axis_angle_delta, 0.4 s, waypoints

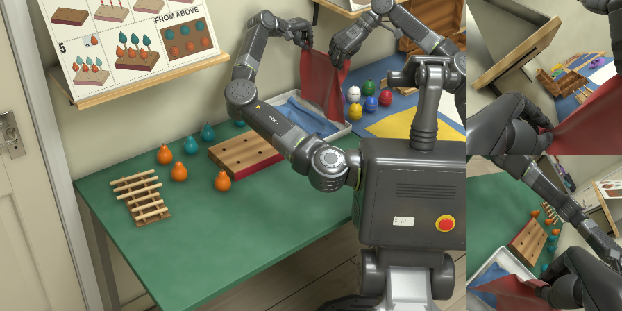R 532 167 256, 22 19 -96, -63 78 1, 0, tips 16 42 125, 21 53 126, 4 49 127, -12 47 121, -28 48 110. L 683 264 245, 27 -41 -87, -56 68 -48, 0, tips 15 -40 123, 22 -53 126, 4 -51 125, -13 -47 122, -27 -49 109. Base. Camera -990 395 1083, 78 6 -62, 7 -100 0

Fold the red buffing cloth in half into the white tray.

right position: -0.1 0.0 0.0; rotation: -0.69 -0.54 0.48 0.1; gripper: 0.1; thumb: 0.2 2.2 -0.9; index: -0.1 -1.4 -0.5; middle: 0.1 -0.8 -0.4; ring: 0.0 0.0 0.0; little: 0.0 0.1 0.0
left position: 0.0 0.0 0.0; rotation: 0.04 -0.99 0.14 0.1; thumb: 0.2 -1.7 -0.7; index: -0.2 1.3 -0.5; middle: 0.0 0.4 -0.2; ring: 0.0 -0.1 0.0; little: 0.0 0.0 0.0
